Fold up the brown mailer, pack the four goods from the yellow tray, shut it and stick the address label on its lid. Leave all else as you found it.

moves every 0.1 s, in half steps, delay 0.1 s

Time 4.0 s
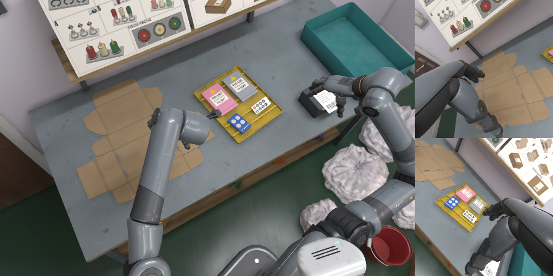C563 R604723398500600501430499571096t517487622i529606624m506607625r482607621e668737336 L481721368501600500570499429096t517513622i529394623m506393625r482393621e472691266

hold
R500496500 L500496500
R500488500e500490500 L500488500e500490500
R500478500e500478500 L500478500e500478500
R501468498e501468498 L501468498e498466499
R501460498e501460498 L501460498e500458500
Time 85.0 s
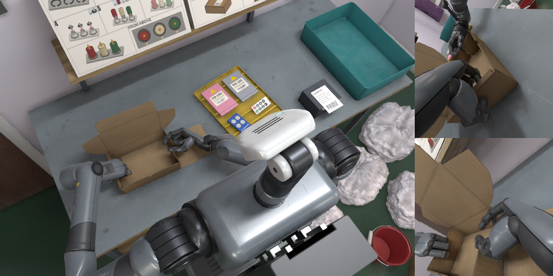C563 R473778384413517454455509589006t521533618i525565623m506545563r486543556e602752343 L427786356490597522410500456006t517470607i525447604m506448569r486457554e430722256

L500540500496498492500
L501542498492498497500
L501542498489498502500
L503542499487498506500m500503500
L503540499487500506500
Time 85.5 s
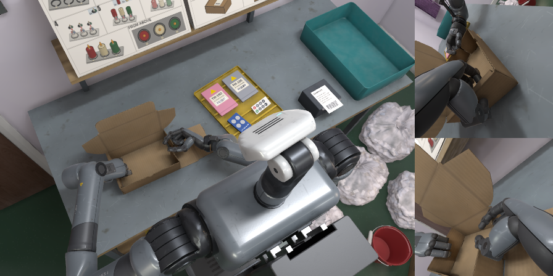C563 R473778384413517454455509589006t522533618i525565623m506545563r486543556e602752343 L427786356483597519411494455005t517470607i525446604m506449568r486457554e430721256

L503538499490500501500
Lm500502499
hold
L501536498494500494500
Rt497494501i501501501 L502534497t502486495i500503500
R498506499t497492501i501503501 L502526497500500493500t502487495i500502500
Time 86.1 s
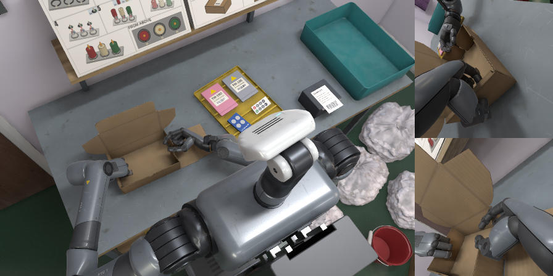C563 R473778384413517454455509589006t522533618i525565623m506545563r486543556e602752343 L427787356479596516412488455004t517469606i525446604m506451568r486457553e429721257

R498498499t497491501i501505501 L502518497507502493500t502488496i500501501
R498490499t497491502i501505501 L502510497512502493500t502489496i500500501
R500480500t497490504i501507501 L502500497512500493500t501490496
R504468508500498500500t498490504i501508501 L503492495513500494500t501490497i500499500m500502499
R510464514506494499500t498480501i502516496m500499512r500497511 L501488496514502497500t501491497
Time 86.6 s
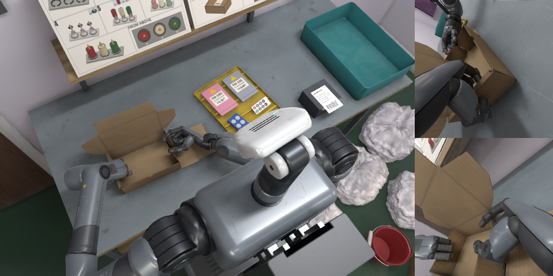C563 R473774385414518453454510588022t518521622i526573625m506545563r486543556e602752340 L427786356482595526411496455005t518469607i525445605m506450569r486457556e431720252

R519472518516482494500t499488494i501508488e530482560 L500492500511502495500
R528486519524470489500t499498485i500500484e545464606 L502500501504500491500t500492497
R536494522530462487500t500507486i500493488e550444634 L501506503501500488500
R538496523532458485500t499509491i499490495e539434626 L501508503501500488500t501492497m500502499
R539496521534456484500t499510497i499490499e522438604 L502506501499500490500
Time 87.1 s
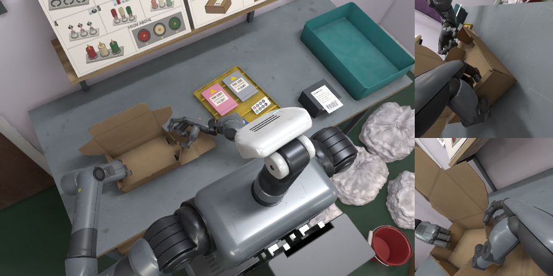C563 R481770390432538438432498573027t518516608i527575609m506544575r487540567e612742366 L427786356488595529411503455004t517469607i525445605m506450569r486457556e432721252

R537494517536454485500t500505499i500495500 L501506498501500491500t501489497i500504500
R537496517534454484500t500503500i500496500 Lt501491497i500503500
R537496517534454484500t500501500 Lt501490497
R537502517536456486500t500501500 Lt501489496i500504499m500501498
R535508516535456490500t500503500
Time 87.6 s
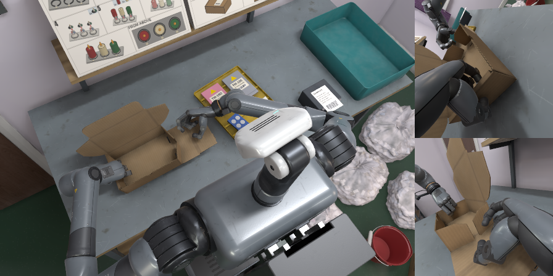C563 R493770394466567434408490538017t517523608i526567609m506544575r487540567e613730383 L427786356492595530411506455003t518468608i525445606m506451569r486457556e432722252

R534516513536456493500t500501499i500498499r500500499
R534524513535454497500t500504499i499495498m500500497r500500497 Li500504498
R534534510536452500500t500500499i500499500m500499500r500500499
R532540509537452503500t500501501i500502501m500500501r500500501
R532544509537452505500t500500501m500500502
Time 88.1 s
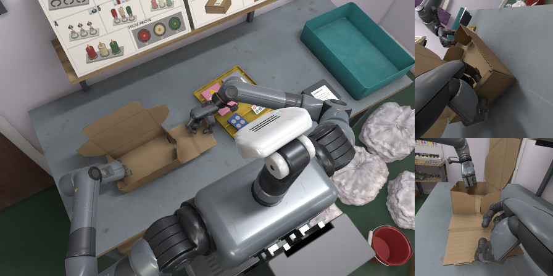C563 R503778398493588453401487491013t517525607i526565609m506543574r487540566e609726389 L427786356492595529411506455004t518468608i525445606m506450569r486457556e432722252

R531546508536454507500
R527546506530460505500
R521540504523470505500
R513536502517480504500
R506532502509490501500 Lt501490496m500502499
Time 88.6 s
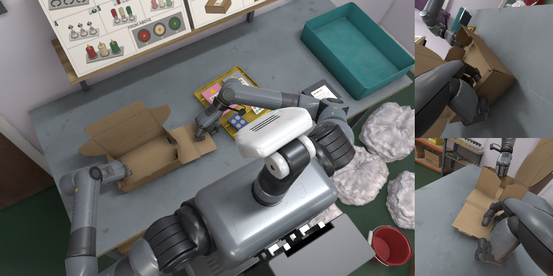C563 R510790401500597476411489457014t518526608i526567609m506544575r487540567e608726389 L428786356492595529411506455004t518468608i525445606m506449569r486457556e432722252

R502530501503496499500
R500526500
R499516497
R501510498
Ri500500501
